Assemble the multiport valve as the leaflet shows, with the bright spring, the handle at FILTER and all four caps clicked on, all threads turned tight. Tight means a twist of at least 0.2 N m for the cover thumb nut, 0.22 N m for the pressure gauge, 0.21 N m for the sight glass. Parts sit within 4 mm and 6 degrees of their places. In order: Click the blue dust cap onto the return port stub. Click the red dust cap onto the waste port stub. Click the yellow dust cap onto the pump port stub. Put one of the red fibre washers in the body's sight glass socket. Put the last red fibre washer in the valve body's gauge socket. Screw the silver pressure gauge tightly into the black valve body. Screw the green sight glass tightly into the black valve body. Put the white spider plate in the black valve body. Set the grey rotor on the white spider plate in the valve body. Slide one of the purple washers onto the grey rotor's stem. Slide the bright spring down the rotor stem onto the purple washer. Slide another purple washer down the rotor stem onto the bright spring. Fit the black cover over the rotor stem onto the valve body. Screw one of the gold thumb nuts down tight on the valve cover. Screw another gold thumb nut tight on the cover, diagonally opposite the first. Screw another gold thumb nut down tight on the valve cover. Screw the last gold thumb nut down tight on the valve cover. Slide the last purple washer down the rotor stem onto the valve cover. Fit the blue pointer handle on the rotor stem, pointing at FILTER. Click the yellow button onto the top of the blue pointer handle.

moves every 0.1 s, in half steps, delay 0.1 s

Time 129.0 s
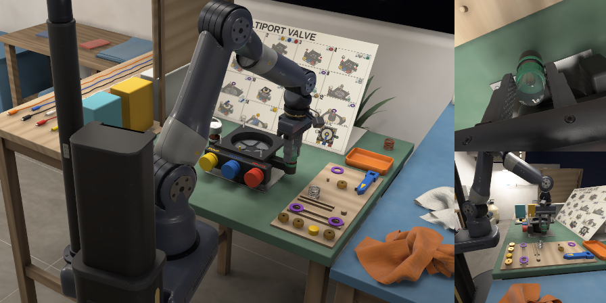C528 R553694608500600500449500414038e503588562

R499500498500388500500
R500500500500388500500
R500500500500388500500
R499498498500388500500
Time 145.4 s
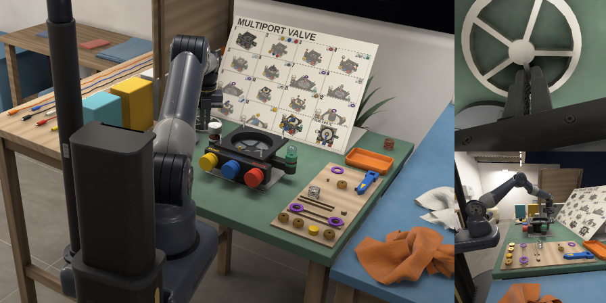C528 R490712689500600500600500508005e482622611

hold
R501498497
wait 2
R501482497
R501462497
R504434492
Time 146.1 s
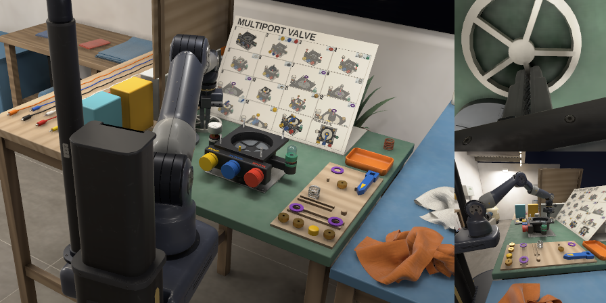C528 R490710689500600500600500508005e482622611

R509412484
R519396465
R531398444
R541416421
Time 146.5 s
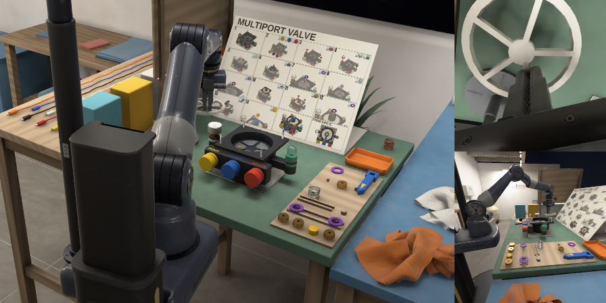C528 R493691683500600500600500508005e482613604

R549436407
R554452399
R559464393
R560470391
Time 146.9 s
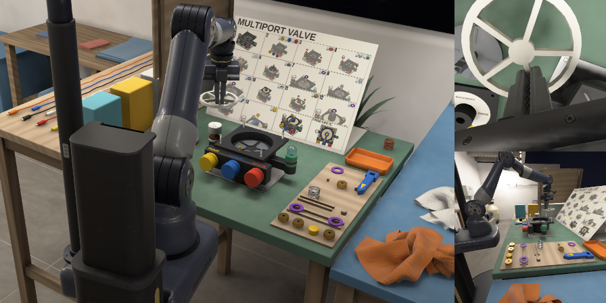C528 R503679663499600501600501508005e485596587

R559472389
R559474389
R558478391
R559490393
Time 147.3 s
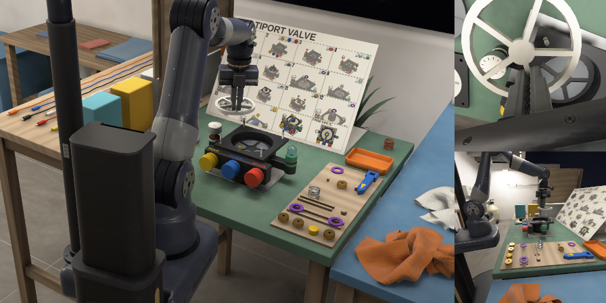C528 R515673639499600501600501508005e486586568

R556508398
R544532418
R531552444
R517554470499500498500
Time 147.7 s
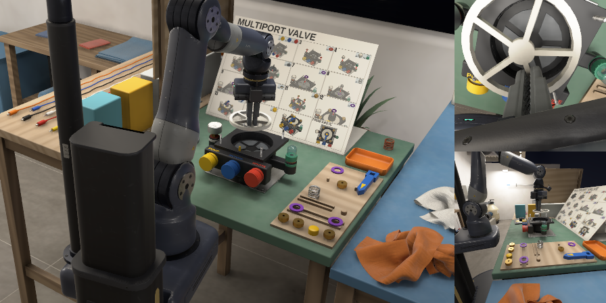C528 R525677620499600500600501508005e486581556

R507544489
R501534497
R499524498
R499510498
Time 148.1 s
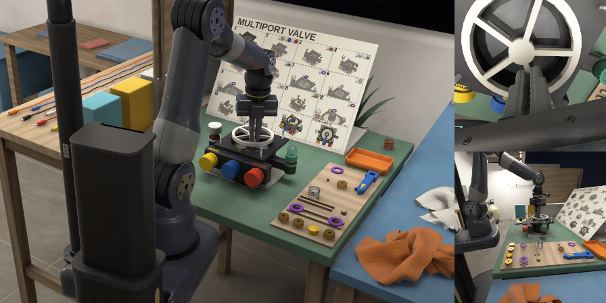C528 R527686617500600500600500508005e489582558

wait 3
R500500500
R501500502
hold
hold
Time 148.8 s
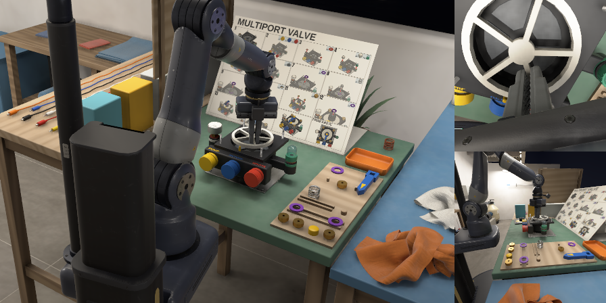C528 R527687617500600500600500508005e489583559

R499500498
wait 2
R499504498
R499510498500502500500
R499514498
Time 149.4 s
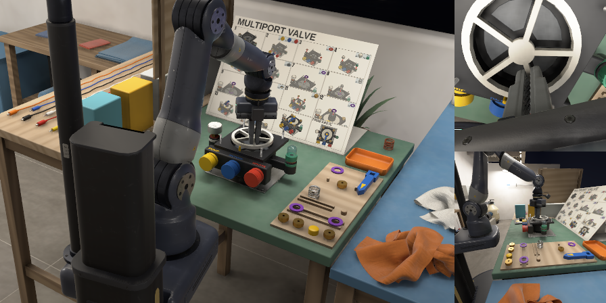C528 R527688617500600500600500508005e489583559

R500516500
R500522500
R499528498
R499528498
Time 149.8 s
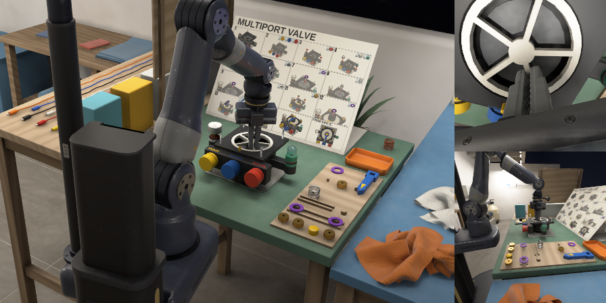C528 R526693617500600500600500507005e491584561

R500520500
R500508500
hold
hold
R499502498500500500512
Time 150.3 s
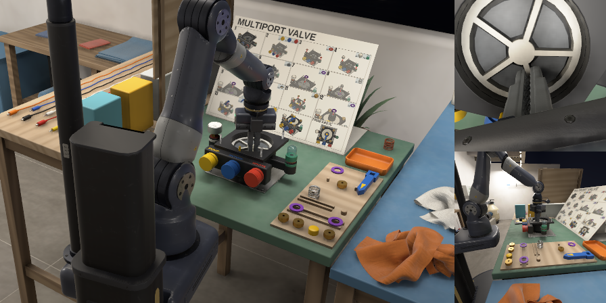C528 R526696618500600500600500507005e492585563

hold
hold
hold
R502490499
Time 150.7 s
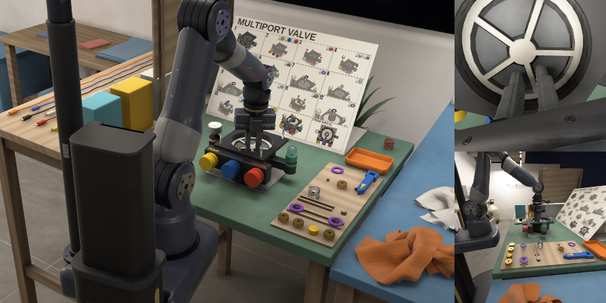C528 R526696617500600500600500507017e492585563

R502474499
R502456499
R501440497
R499442498
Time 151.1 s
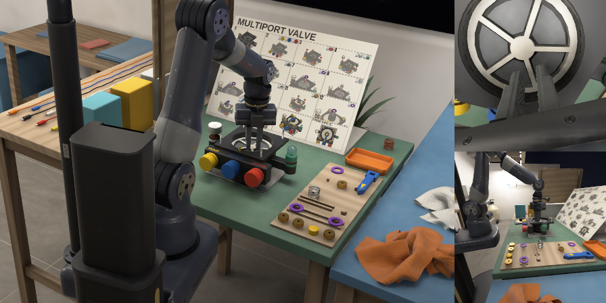C528 R526691618500600500600500507017e490583560

R500456500
R500476500
hold
hold
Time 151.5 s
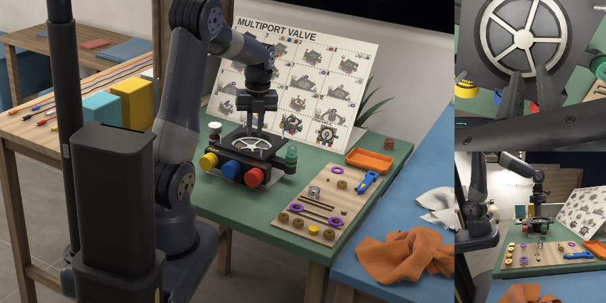C528 R526682617500600500600500507017e488582556

hold
hold
R488500509500504500512
R474498522500508500500
R450496544500516500500
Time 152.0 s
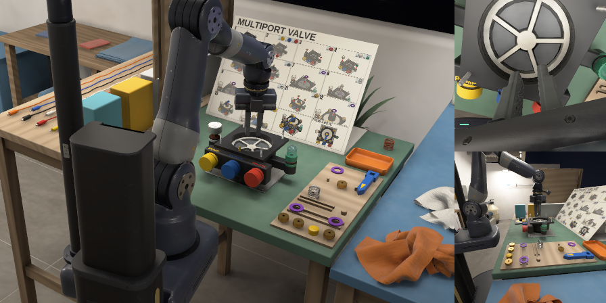C528 R525682619500600500600500505024e487582557

R429496560500522500500
R416496572500526500500
R411496576500528500500
R409498578501528502500
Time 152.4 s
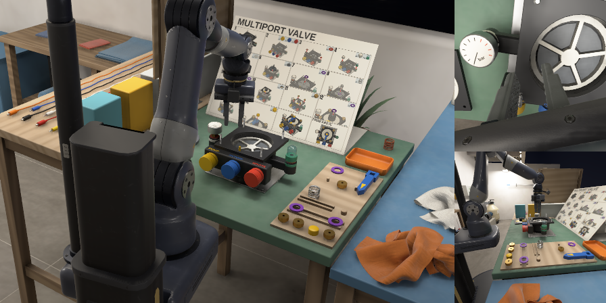C528 R509681633500600499599499488029e485583562

R408498579503528501500
R410496580503530501500
R409496578501530502500
R414500574500528500500
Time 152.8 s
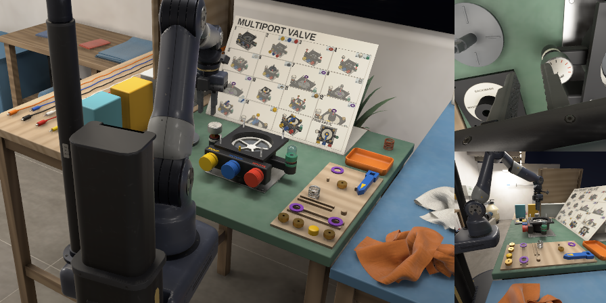C528 R490680650500600500594500467029e480587573

R421504568500526500500
R437510553503522501500
R453514541503518501500
R472516523501514502500
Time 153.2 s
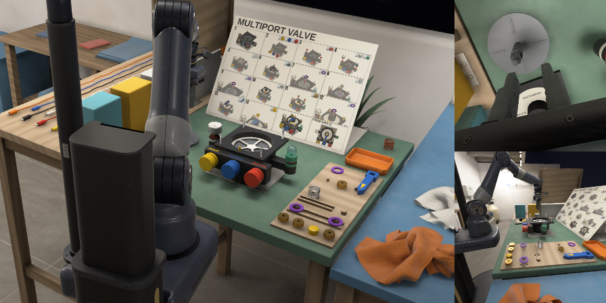C528 R474682664501600500587499450029e474594585

R487516511501508502500
R496508501
R499502498500502500500
R501498497
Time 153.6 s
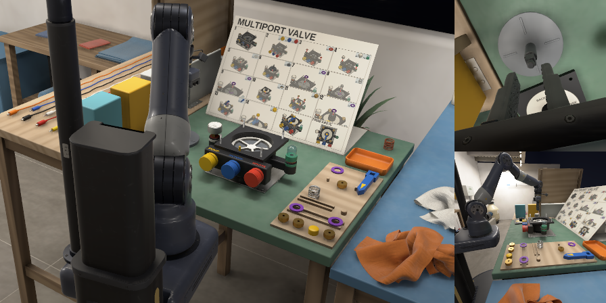C528 R471685667500600500584500445029e472597589

hold
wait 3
R503498497
hold
hold
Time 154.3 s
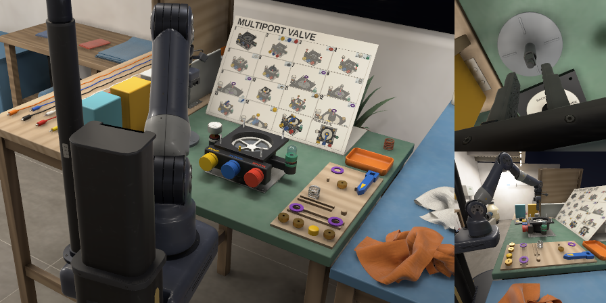C528 R472684667500600499583500445029e472597589

hold
R501510497502498499495
R501524497
R500538496500496500500
R501542497
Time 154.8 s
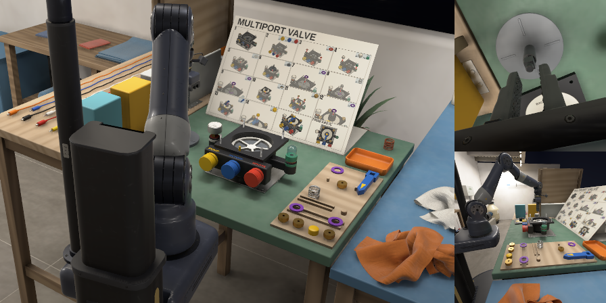C528 R472688667500600500584500446024e472597589

R501540497501496502500
R501534497
R501522497
R501514497
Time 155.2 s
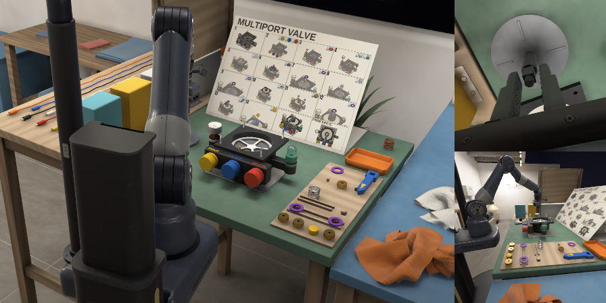C528 R472697667500600500585500448024e473599592

hold
hold
R501498497500500500476
hold
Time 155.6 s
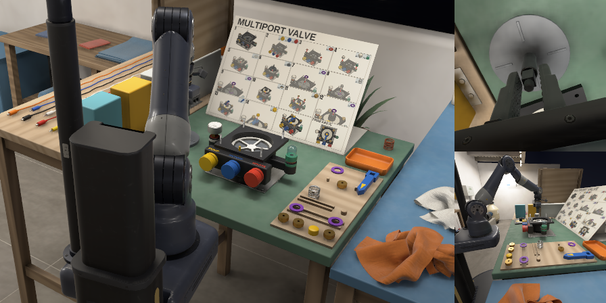C528 R472698667500600500585500448024e473600593

hold
hold
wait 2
R502482499
R502460499
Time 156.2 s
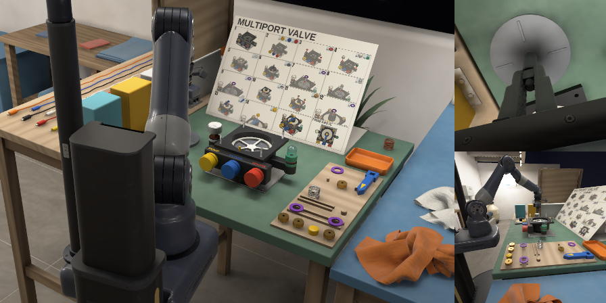C528 R472698667500600500585500448013e473600593

R501428497
R504402494
R518386485
R536384472
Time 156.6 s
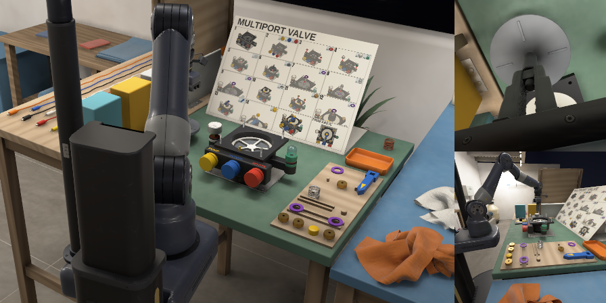C528 R472684667500600500585500448013e473596588

R560404454
R578426439
R591452430
R599474423
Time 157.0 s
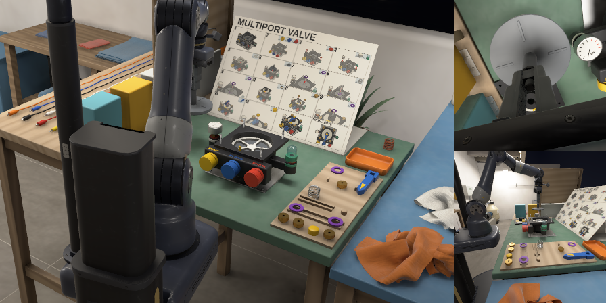C528 R484663657499600500585501448013e477588575

R605486421
R603492421
R603500421499500498500
R599508423
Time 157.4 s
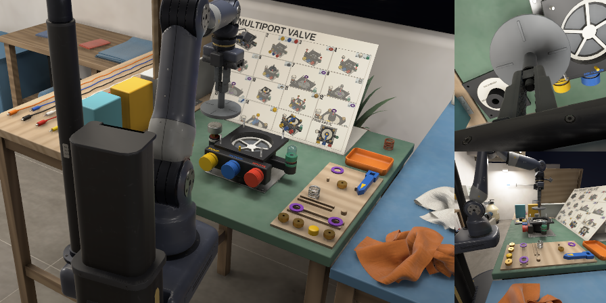C528 R505660641499600500585501448013e482583562

R585522435
R568534447
R543542467
R520542484
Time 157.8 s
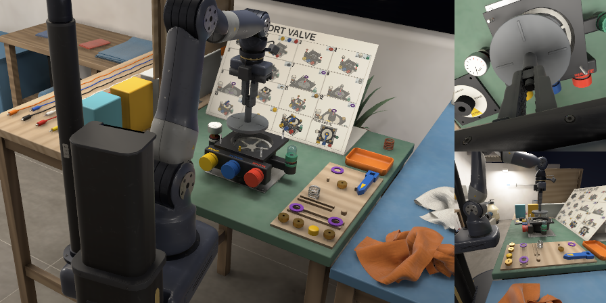C528 R523664626500600500585500448013e485581556

R505534496
R501524497
hold
hold
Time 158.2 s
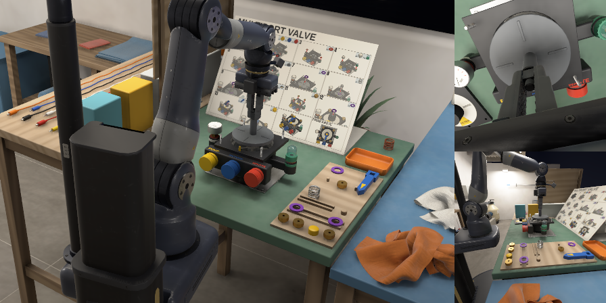C528 R526672624500600500585500448013e487582557

R500498500
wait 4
R498500501
hold
hold
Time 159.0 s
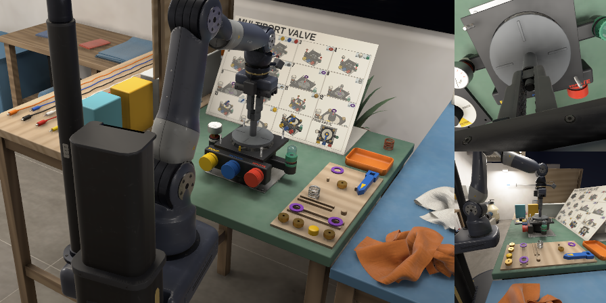C528 R526673625500600500585500448013e487582558

hold
R501506497
R501514497
R499520498
R499522498
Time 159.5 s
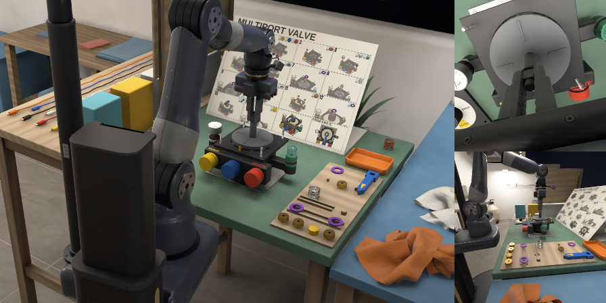C528 R526674625500600500585500448013e488582558

R500520500
R499514498
R499508498
hold
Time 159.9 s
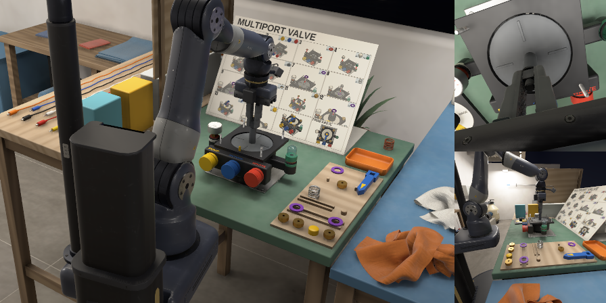C528 R526679625500600500585500448013e488583560

hold
R499500498500500500512
hold
R502500499
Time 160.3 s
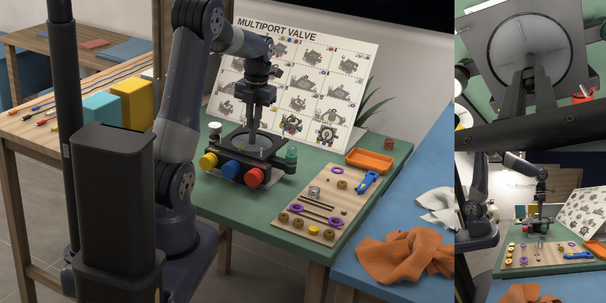C528 R526679625500600500585500448017e489583560

hold
R499492498
R499478498
R499462498
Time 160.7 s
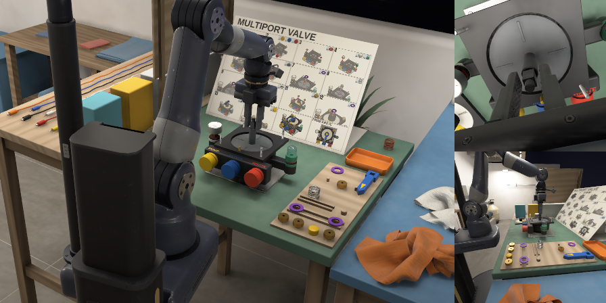C528 R526679625500600500585500448025e488583560

R501448497
R502450499
R500466500
R499482498
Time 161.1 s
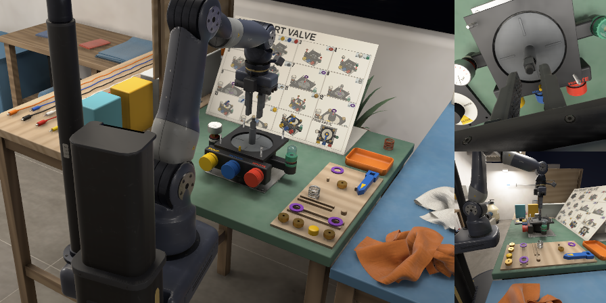C528 R526669624500600500585500448025e487582557

hold
hold
hold
R505494492500510500530
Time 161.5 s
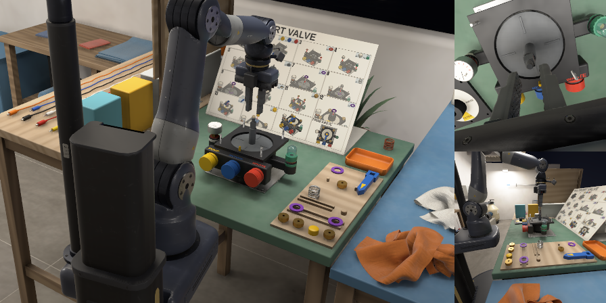C528 R526667624500600500585500448025e486581556

R511490479500524500500
R525502452500544500500
R539520428500560500500
R548536412500568500500
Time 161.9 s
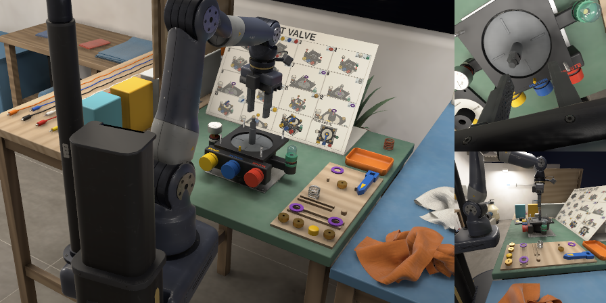C528 R530667617500600500570500429049e486581553

R551544407500568500500
R550548405499566498500
R550548405499566498500
R551550407500566500500
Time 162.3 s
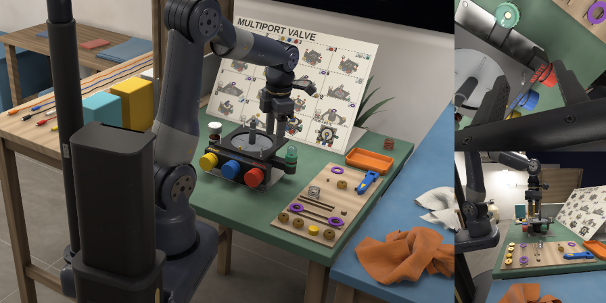C528 R540677597500600500526500404055e486580547

R550552409500564500500
R545552415497562499500
R541550425497556499500
R531546440499548498500
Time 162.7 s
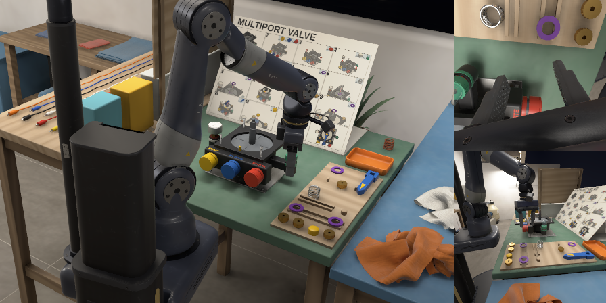C528 R550688578500600500479500402055e491580544

R524540455499538498500
R514530475499526498500
R507522489498516501500
R500510496
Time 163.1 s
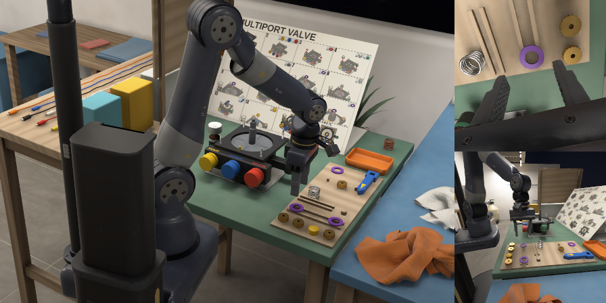C528 R554696570500600500454500411055e497582544

hold
hold
hold
R500510500502504499496
R498524501502508499500
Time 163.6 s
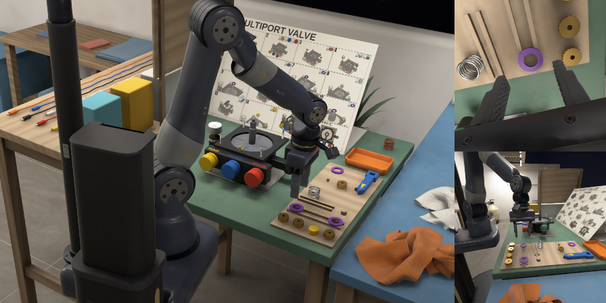C528 R554697570500600500453500412055e498582544

R497536499500512500497
R499542498499512498500
R499540498
R498532501500502500500
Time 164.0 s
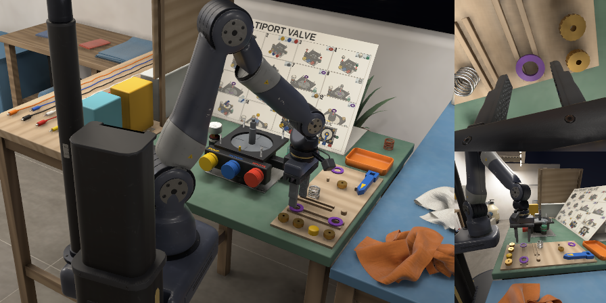C528 R554705570501600500446500416049e503584546

R500522500
R500514500
R500506500
hold
